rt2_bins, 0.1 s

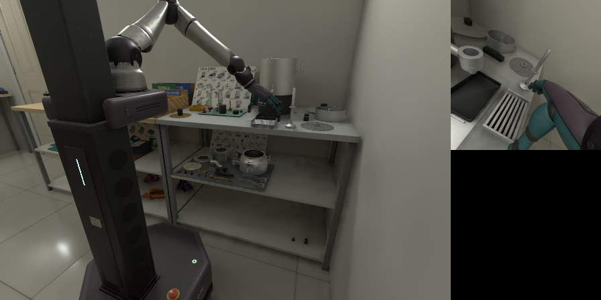R 467 -372 850, 20 -2 -98, 7 -100 3, 96, tips 15 -22 118, 21 115 119, 4 116 119, -12 117 116, -29 114 96. Base. Camera -484 -578 1044, 86 36 -37, 38 -92 -2

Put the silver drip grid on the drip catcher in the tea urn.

0 128 128 125 128 127 127 0 128 128 128 128 128 128 128 128 128 128 128 128 128 128 128 128 128 128
